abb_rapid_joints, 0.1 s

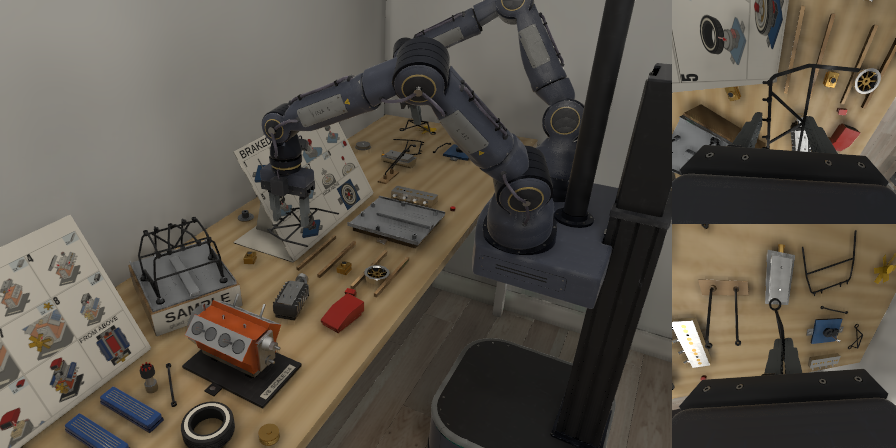R joints -6 35 3 86 -38 76 16, 499 -243 175, -9 -28 -95, 16 -95 27, 3. L joints 26 32 8 78 -26 66 -93, 502 419 148, -1 0 -100, -99 -12 1, 61. Torso joints 503. Base. Camera -174 1265 751, 47 -72 -50, -84 -53 -3
T_ROB_R: MoveAbsJ [-6.3,34.8,2.9,85.6,-37.8,75.9,16.4], vmax, fine, tool0;
T_ROB_R: g_MoveTo 3.1;
T_ROB_L: MoveAbsJ [25.9,31.6,8.5,78.0,-25.8,66.4,-92.6], vmax, fine, tool0;
T_ROB_L: g_MoveTo 61.1;
Set_torso [503.2];
Set_base [0.0,0.0,0.0];

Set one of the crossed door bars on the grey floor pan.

T_ROB_R: MoveAbsJ [-10.3,34.5,3.5,89.0,-36.7,76.1,22.3], vmax, fine, tool0;
T_ROB_R: g_MoveTo 0.2;
T_ROB_L: g_MoveTo 51.1;
Set_base [0.1,0.1,0.0];
